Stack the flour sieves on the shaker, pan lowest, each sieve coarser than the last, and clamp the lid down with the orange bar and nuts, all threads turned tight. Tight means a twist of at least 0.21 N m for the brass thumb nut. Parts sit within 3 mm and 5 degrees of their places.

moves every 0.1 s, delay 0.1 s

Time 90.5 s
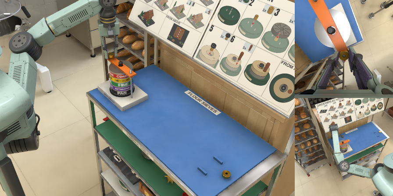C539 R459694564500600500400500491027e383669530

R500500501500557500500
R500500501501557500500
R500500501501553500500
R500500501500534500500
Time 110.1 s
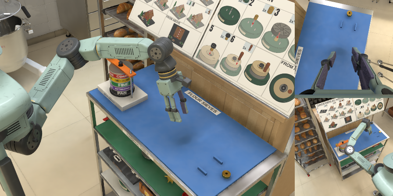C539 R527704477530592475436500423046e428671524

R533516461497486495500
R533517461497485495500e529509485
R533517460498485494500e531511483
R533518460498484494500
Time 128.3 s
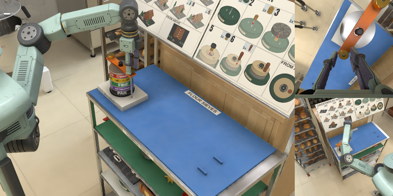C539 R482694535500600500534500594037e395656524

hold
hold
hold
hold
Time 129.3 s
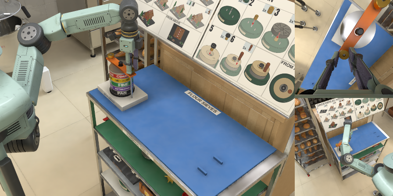C539 R482694535500600500534500594028e395656524

R500501501500556500500
R500501501500557500500
R500501501500558500500
R501501501500558500500
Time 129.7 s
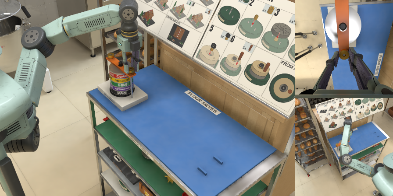C539 R481694535500600500587500549028e397663528

R501501501500556500500
R501501501500558500500e502505502
R501501501500557500500
R501501501500557500500e500501500
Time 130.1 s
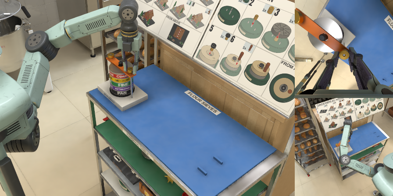C539 R481694535500600500595500468028e398667530

R501501500500559500500e500500500
R501501500500558500500
R501501500500557500500e500500500
R501501500500557500500
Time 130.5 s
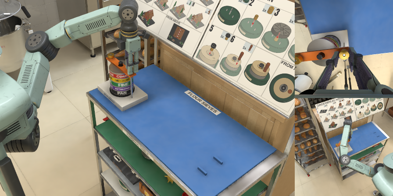C539 R481694535500600500550500413027e399668531

R501501500500557500500e498498499
R501501500500558500500e499498499
R501501499500557500500e500500500
R501501499499557500500e500500500
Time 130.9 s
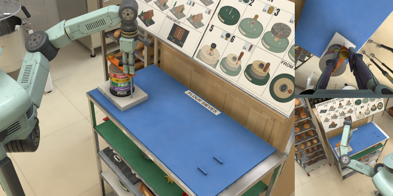C539 R481694536500600500460500408027e398668530

R500501499499556500500
R500501499500557500500e499498499
R500501499500557500500
R500501499500557500500e501502501
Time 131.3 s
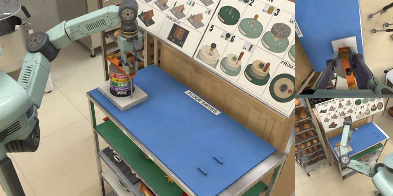C539 R482694536500600500406500467027e398668530

R500501499500557500500e500499500
R500501500500557500500
R500501500500557501500e499498499
R500501500500557501500
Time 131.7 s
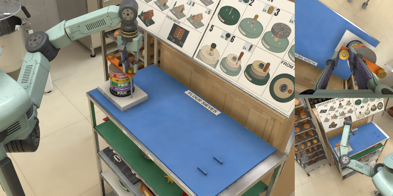C539 R482694535500600500411500546027e399669531

R499501500500556500500e502505502
R499501500500554500500
R500501500500535500500
hold
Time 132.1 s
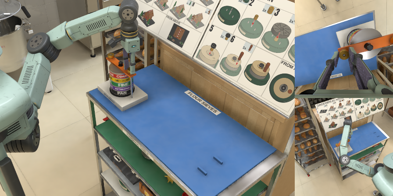C539 R482694535500600500472500596027e399670531

R500501501500502500500
hold
hold
R500501501500499500510
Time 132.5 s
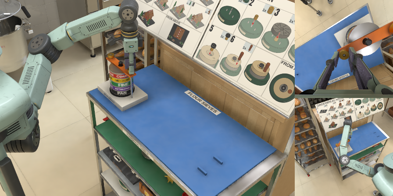C539 R482694535500600500485500599027e400671532

hold
hold
hold
R500499500500496500500
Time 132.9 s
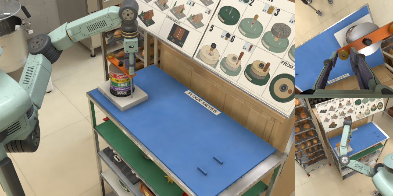C539 R482695536500600500484500599038e400671532

R500499500500477500500
R500500500500457500500
R499500500500447500500
R500500500500444500500
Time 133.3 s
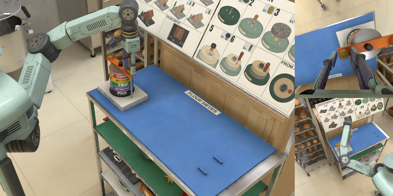C539 R482694535500600500454500589038e399669531

R500500500500443500500
R500500500500445500500
R500500500500444500500e494482492
R500499500500444500500
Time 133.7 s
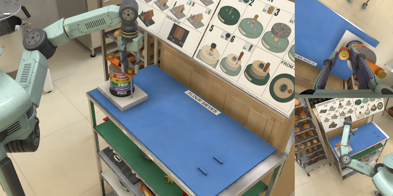C539 R482695535500600500407500537038e397664528

R500499500500443500500e497493496
R500500500500443500500
R500501500500443500500e500502501
R500499500500444500500
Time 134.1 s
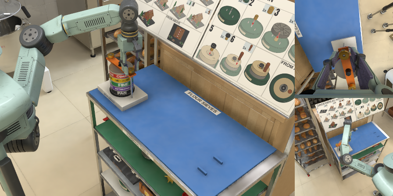C539 R482694535500600500410500457038e396659526

R500500500500445499500e500504502
R500500500500443500500
R500501500500443500500e501503502
R500499500500445500500e500499500
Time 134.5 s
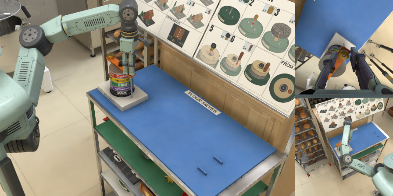C539 R482695535500600500480500402038e395659526

R500500500500445500500e500503502
R499500500500444500500e500498499
R500501500500444500500e500502501
R500500500500444500500e500499499
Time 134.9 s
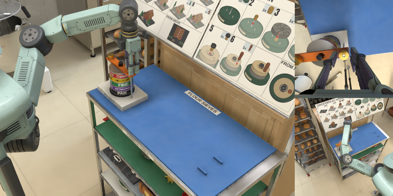C539 R482694535500600500558500419038e395659526

R500500500500445500500e501502501
R500499500500444500500e500498499
R500500500500444500500e501502501
R500500500500445500500e499498499
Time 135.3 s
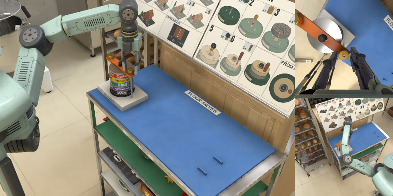C539 R482694535500600500599500487038e395659526

R500501500500443500500e501502501
R500500500500444500500e500498499
R500500500500444500500
R500499500500447500500e498490495
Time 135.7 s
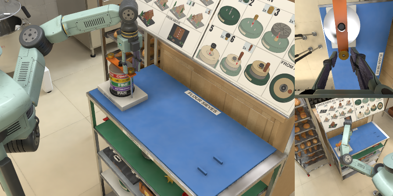C539 R482695535500600500578500563038e395659526

R500499500500466500500
R500501500
R500501500500498500500
R500500500500500500462
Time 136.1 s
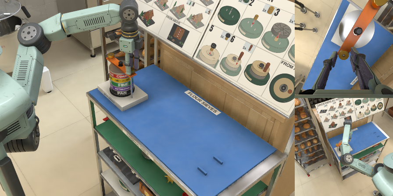C539 R482694536500600500537500593038e395656525

hold
R500500500
hold
hold
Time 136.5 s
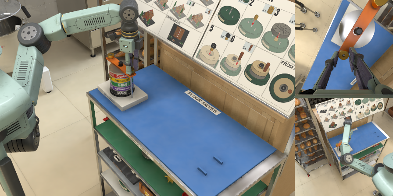C539 R482694535500600500537500593028e395656525

hold
hold
hold
R500500501500523500500
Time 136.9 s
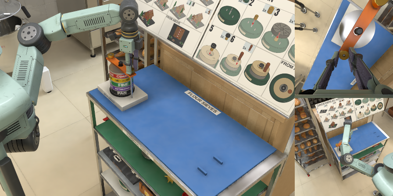C539 R482694535500600500537500593027e395656525

R500500501500546500500
R500500501500555500500e504519510
R500500501500556500500
R500500501500556500500
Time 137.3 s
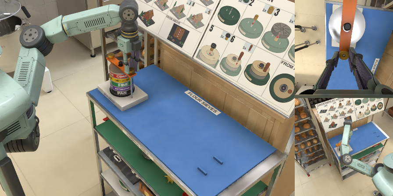C539 R482694535500600500579500562027e396661527

R501500501500557500500
R501500501500557500500
R501500501500556500500e503508503
R501500501500557500500e501503501
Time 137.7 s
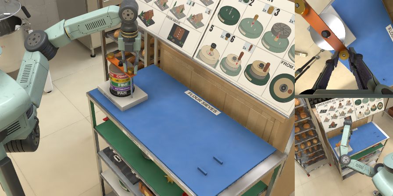C539 R481695535500600500600500495027e398667530

R501500501500557500500e502503501
R501500500500557500500e499499499
R501500500500557500500
R501500500500558500500e498497499
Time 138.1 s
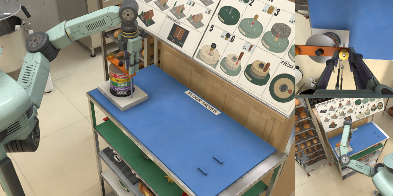C539 R481695535500600500565500424027e398668530

R501500500500557500500
R501500500500557500500e499498499
R501500500499555500500e499498499
R501500500499555500500
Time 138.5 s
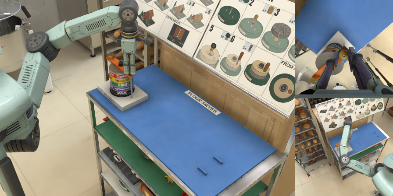C539 R481695535500600500477500403027e398668531

R501500500500557500500e500500500
R501500500500556500500
R500500499500556500500e499498499
R500500499500556500500e499497499
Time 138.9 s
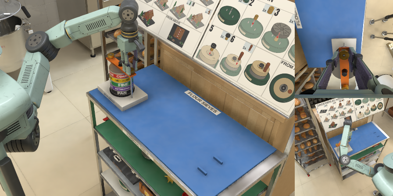C539 R482695536500600500413500450027e399669531

R500500499500557500500e500499500
R500500500500557500500e498498499
R500500500500557500500
R500500500500556500500e501501500
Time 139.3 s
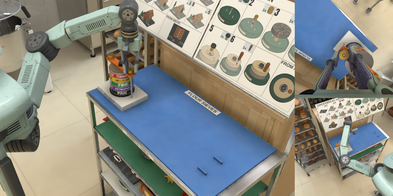C539 R482695535500600500404500530027e398668530

R500500500500556500500e500500500
R500500500500557500500
R500500500500553500500
R500500500500533500500
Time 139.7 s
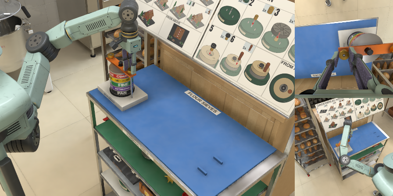C539 R482695535500600500456500590027e399669531

R500500500500513500500
hold
hold
R500500500500499500510
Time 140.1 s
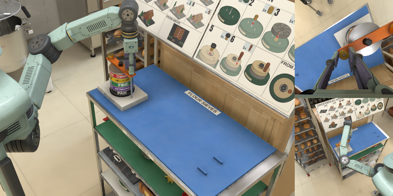C539 R482695535500600500485500599027e400671532

hold
R500500500500500500500
hold
R500500500500496500500
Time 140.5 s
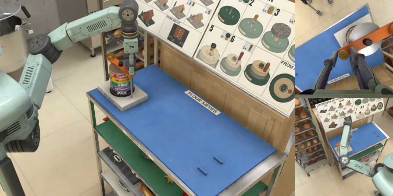C539 R482695535500600500484500599037e400671532

R500500500500477500500
R500500500500457500500
R500500500500445500500e493484494
R500500501500444500500
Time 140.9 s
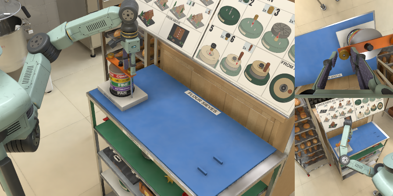C539 R482695535500600500454500589037e399669531

R500500500500443500500
R500500500500444500500
R500500500500443500500
R500499500500444499500
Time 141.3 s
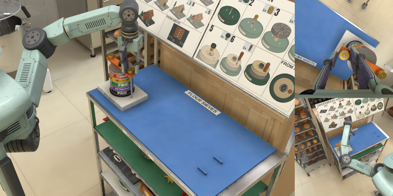C539 R482695535499600500404499527037e397663528

R499500500500443499500e497494497
R500500500500444500500e499498499
R500500500500444500500e500502501
R500499500500445500500e500499499
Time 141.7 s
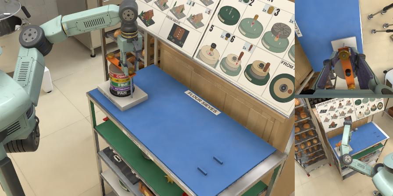C539 R482695535500600500415500447037e395659526

R500500500500444500500e500501500
R500500500500443500500e499500500
R500500500500444500500e500502501
R500500500500443500500e499499499
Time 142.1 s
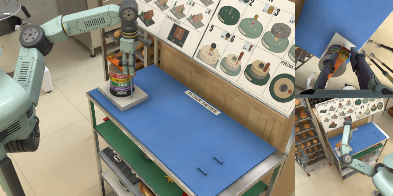C539 R482695535500600500470500405037e396659526

R500500500500444500500e500500500
R500500500500444500500e499499500
R500500500500445500500e500502501
R500500500500444500500e500500500
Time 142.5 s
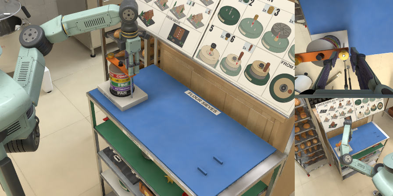C539 R482695535500600500550500413037e396659526

R500500500500443500500e500501500
R500500500500444500500e499498499
R500500500500443500500e500501501
R500500500500443500500e500499500
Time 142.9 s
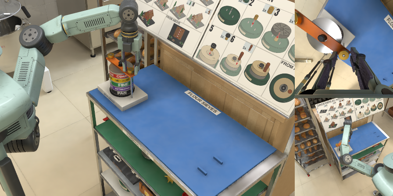C539 R482695535500600500599500487037e395659526

R500501500500444500500e500502501
R500500500500443500500
R500500500500443500500e500499499
R500499500500448500500e500500500
